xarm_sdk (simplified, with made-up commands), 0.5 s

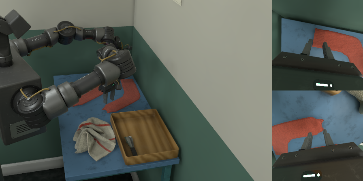R 528 -39 66, 1 9 -100, -98 -19 -3, 37. L 781 179 65, 32 -17 -93, -40 -91 3, 36. Base. Camera -232 -1230 969, 53 67 -51, 80 -59 6
right.set_servo_cartesian([527.8, -39.0, 65.6, -178.3, 4.7, -78.6])
right.set_gripper_position(285)
left.set_servo_cartesian([781.2, 179.0, 65.0, 178.3, -21.1, -23.2])
left.set_gripper_position(278)
base.move(0.0, 0.0, 0.0)

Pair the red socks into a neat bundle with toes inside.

right.set_servo_cartesian([527.3, -38.7, 15.6, -178.3, 4.8, -78.6])
left.set_servo_cartesian([794.0, 174.7, 17.2, 177.8, -21.2, -23.1])
